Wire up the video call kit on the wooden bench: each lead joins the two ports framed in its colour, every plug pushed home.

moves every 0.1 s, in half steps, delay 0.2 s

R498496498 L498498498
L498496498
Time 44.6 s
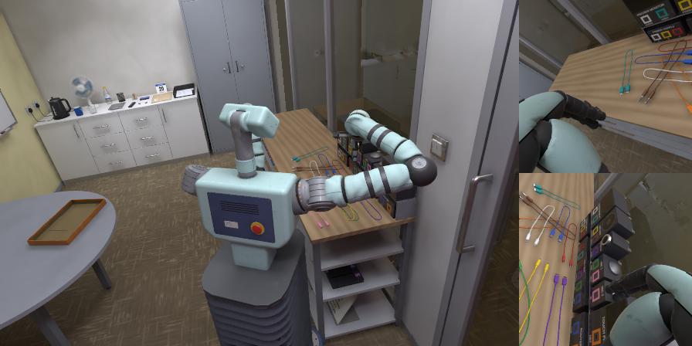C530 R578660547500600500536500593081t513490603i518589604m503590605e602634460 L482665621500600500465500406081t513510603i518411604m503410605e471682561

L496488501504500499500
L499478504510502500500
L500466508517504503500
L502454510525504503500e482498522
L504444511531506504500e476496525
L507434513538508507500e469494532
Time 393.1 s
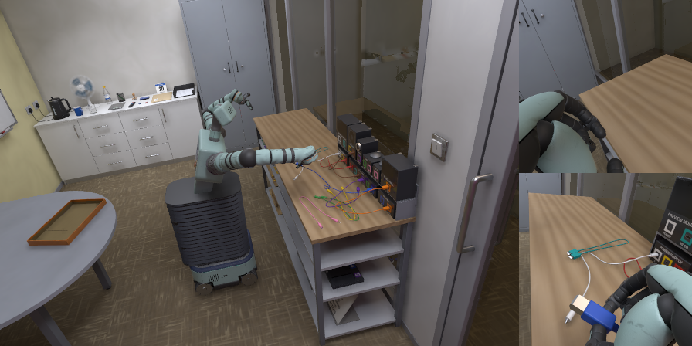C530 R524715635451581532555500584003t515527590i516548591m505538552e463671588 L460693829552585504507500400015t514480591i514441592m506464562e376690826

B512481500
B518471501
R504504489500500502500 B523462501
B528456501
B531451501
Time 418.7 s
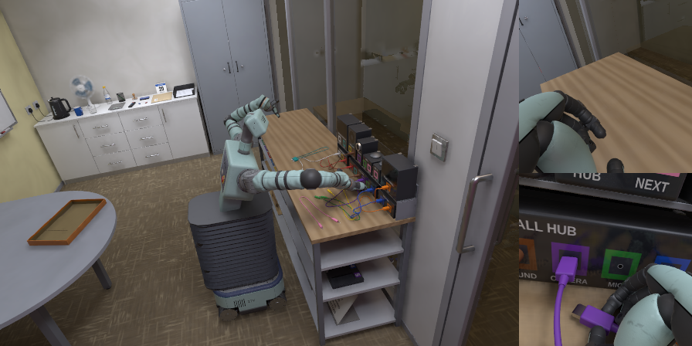C530 R600754619511582557598500481006t515525590i515550592m505536562e530684548 L507693774552585504507500400015t514480591i514441592m506464562e423690771

R498492498502500502500t504531475i507473475m500500497
R498482498t504530476
R497466493t503526481m500500497
R495454487t502522486i506474479
R495450485t502519489i506476483m500500498
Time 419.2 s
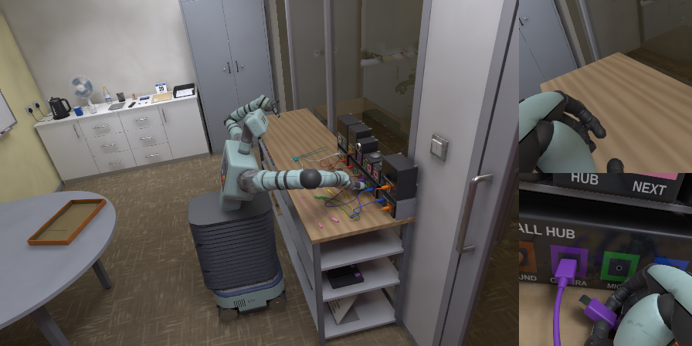C530 R600753619511581558598501481001t516530588i515551591m505536557e529683548 L507693774552585504507500400015t514480591i514441592m506464562e423690771

R495454483t501516492i504479486m500500498e485470497
R496470489t501512494i504482489m500500498e492480501
Rm500501498e499490504
hold
hold
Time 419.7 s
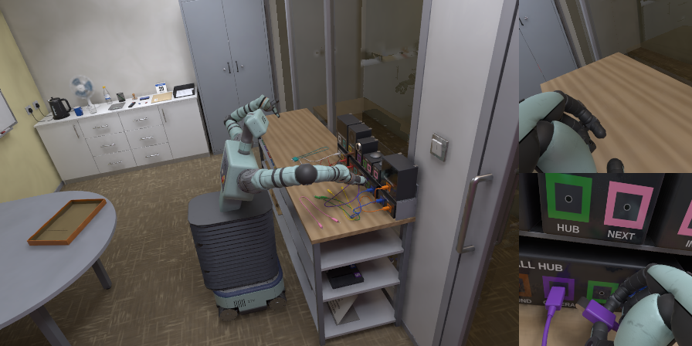C530 R599742615511581558598500481002t515528590i515550592m505536554e525676545 L507693774552585504507500400015t514480591i514441592m506464562e423691771

hold
hold
hold
R483474497504502497500
R468448494507504497500
R458428492509506496500
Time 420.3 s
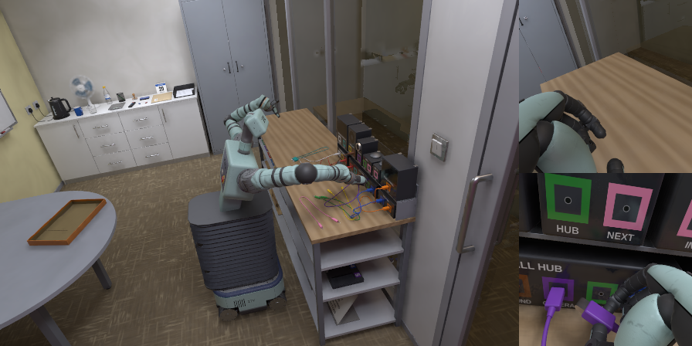C530 R599742615511581558598501481003t515527590i515549592m505537553e525675546 L507693774552585504507500400015t514480591i514441592m506464562e423690771

R453416490511508496500t502518491i504481487
R451412491511508496500t502521488i505479484
R449414491511506496500t503524485i506477481
R448414496511506496500t504526482i506475478
R450416505507510497500t505529479i507474474e466482484
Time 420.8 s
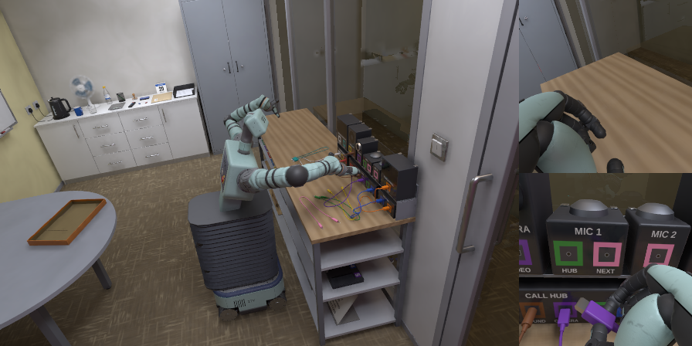C530 R588723614518575564597498475003t515528590i515549592m505537553e513671535 L507693774552585504507500400015t514480591i514441592m506464562e423690771

R455432531498516500500t506530477i508473473
R463452562487522505500t505529478
R471476583475530507500
R479490592466536504500
R482494587467542500500
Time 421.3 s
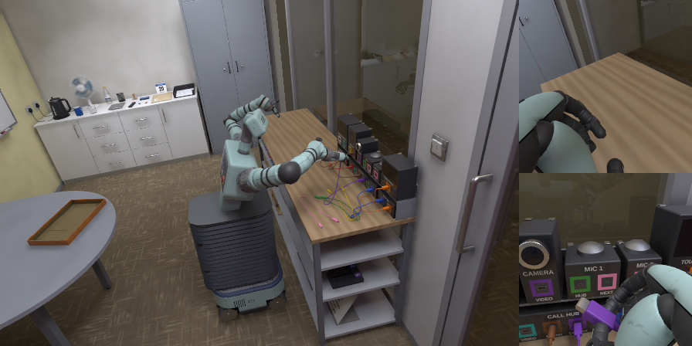C530 R577705618526573563593498465002t515529589i515550591m505537553e509663536 L507693774552585504508500400015t514480591i514441592m506464562e423690771

R482496577473548497500
R482496565481552495500
R488500553489554496500
R505512540495556497500
R524526522500554498500
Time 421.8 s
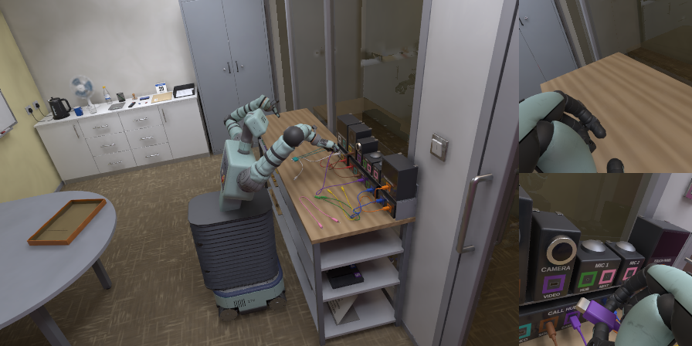C530 R572703641545586525569484429002t514529589i515550591m505537553e517644580 L507693774552585504508500400015t514480591i514441592m506464562e423690771

R547540499502546500500
R563552480504536501500
R566552473506528501500
R562544474506522499500
R554536482504516499500
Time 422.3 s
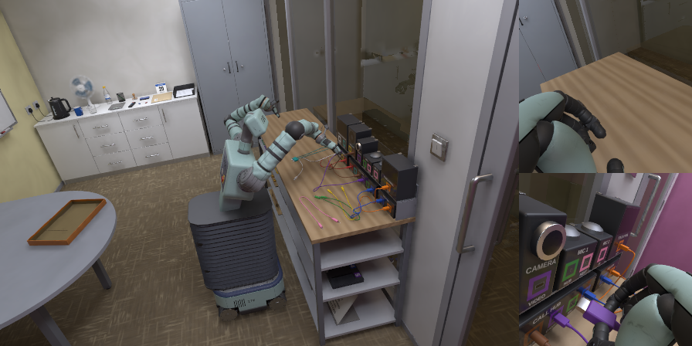C530 R582712645551586501530484406002t514529589i515550591m505537553e522652605 L507693774552585504507500400015t514480591i514441592m506464562e423690771

R545526491502508500500
R534516498502502500500
R522508498
R509500496t506527480i508473474
Rt505524484i507475478m500501499
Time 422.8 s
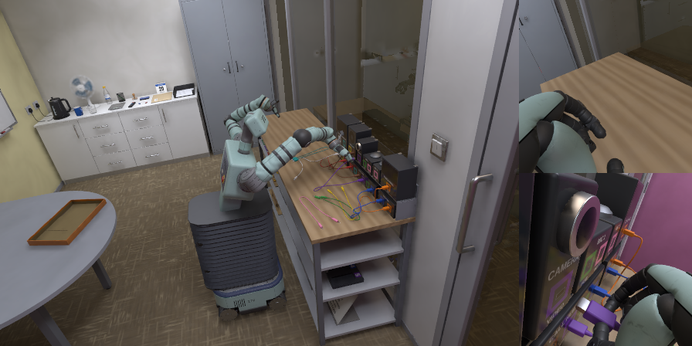C530 R596722642550587497516487402002t514529589i515550591m505537553e528664609 L507693774552585504507500400015t514480591i514441592m506464562e423690771

Rt504520488i506477482m500501498
R498498498t503517491i505480486
R500498498t502513494i504484489
R506498497500500498500m500500501
R512500498
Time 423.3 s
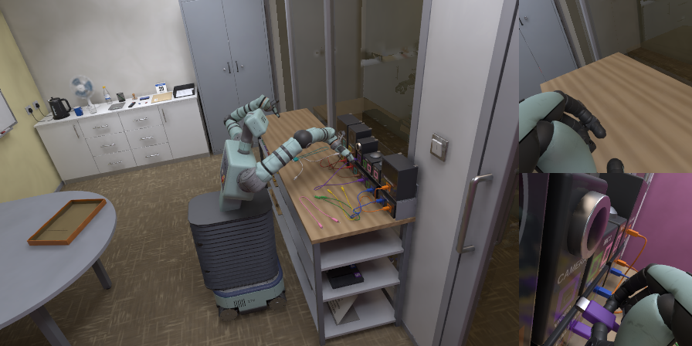C530 R597722642550586497517487402003t515528590i515549591m505538551e529665610 L507693774552585504507500400015t514480591i514441592m506464562e423690771

R512500498502500498500
R508498499t502516492
R506496499
R506496499
Rt502518490i503484490
